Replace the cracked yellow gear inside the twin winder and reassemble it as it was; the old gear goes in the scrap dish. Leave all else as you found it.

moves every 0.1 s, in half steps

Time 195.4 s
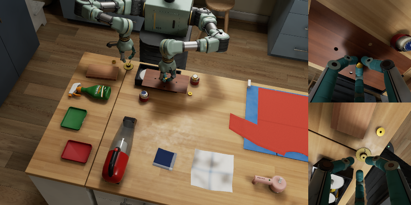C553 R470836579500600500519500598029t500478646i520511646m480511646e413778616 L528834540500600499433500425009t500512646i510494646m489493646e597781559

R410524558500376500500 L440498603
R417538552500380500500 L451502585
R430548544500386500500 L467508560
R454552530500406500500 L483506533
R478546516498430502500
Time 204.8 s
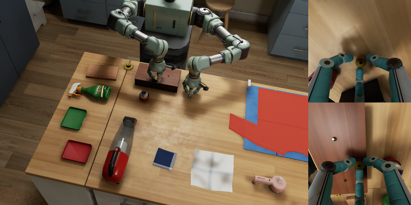C553 R517839543499600500421500439019t500482646i515508646m485508646e462775587 L566855531500600500477500403033t500525647i521487646m479488646e628798565

R498500502500634498500t500515493i484490491m514489492
R499500504500634500500t500515492i484490490m515489490
R499500504500634500500
R499498504500634500500m515489491
R499498504498634500500
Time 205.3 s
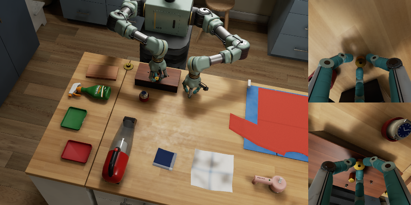C553 R517839543500600500407500538018t500483646i515508646m486509645e461776586 L566855531500600500477500403033t500525647i521487646m479488646e628798565

R499498504500636500500
R498498502500636500500
R498498502500636500500
R498498502500634500500
R498498502500634500500
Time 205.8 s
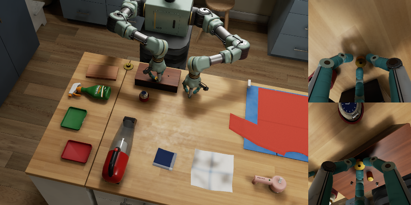C553 R517839543500600500477500597018t500483646i515508646m486509646e461777586 L566855531500600500477500403033t500525647i521487646m479488646e628798565

R498498502500634500500
R498498502500634500500
R498498502498634500500
R498498502498636500500
R498498502500636500500
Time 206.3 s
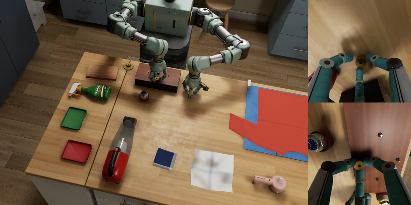C553 R517839543500600500579500561018t500483646i515508646m486509646e460779585 L566855531500600500477500403033t500525647i521487646m479488646e628798565

R498498502500636500500i484489491m514487491
R498498502500634498500
R498498502500634500500
R498500502500634500500
R498500502500628500500
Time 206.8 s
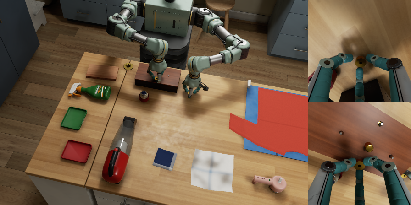C553 R518839543500600500592500462018t500483646i515508646m485508646e460782584 L566855531500600500477500403033t500525647i521487646m479488646e628798565

R498498502500588500500
R496498503500544500500
hold
Rt500513494i487491493m511490493
Rt500514493i485490491m513488491
Rt500512495i488492494m511491494
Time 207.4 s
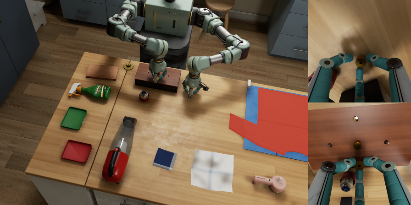C553 R517839543500600500571501429018t500483646i515508646m485508646e460783584 L566855531500600500477500403033t500525647i521487646m479488646e628798565

R498498502500496500500t500504498i496497498m504497498
R499496504500486500500t500499500i501500500m499500500
R497492505500448500500t500498500i502501500m498501500
R497490505500404500500t500497500i502501500m497501500
R498490502500374498500t500497500i503501500m497502500
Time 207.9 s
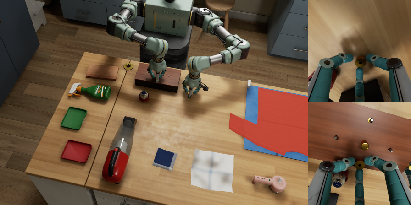C553 R517838543500600500592501461025t500479646i518510647m483510646e460781584 L566855531500600500477500403033t500525647i521487646m479488646e628798565

R498494502500364500500
R498496502500362500500t500498500i503502500m498502500
R498498502498362500500t500498500m498501500
R499498504500362500500m498501500
R499498504500362500500
